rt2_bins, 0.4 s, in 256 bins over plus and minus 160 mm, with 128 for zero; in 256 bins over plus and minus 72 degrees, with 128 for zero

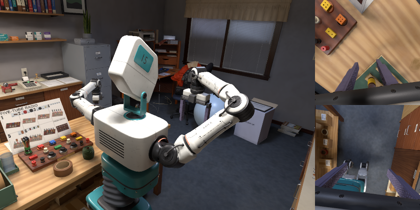R 341 -150 406, 0 0 -100, 0 -100 0, 128. L 340 716 164, 0 -1 -100, 60 80 -1, 57. Base. Camera -531 -628 884, 71 59 -37, 65 -76 5

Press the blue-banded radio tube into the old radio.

0 128 128 128 128 128 128 0 138 127 127 128 128 128 142 128 128 128
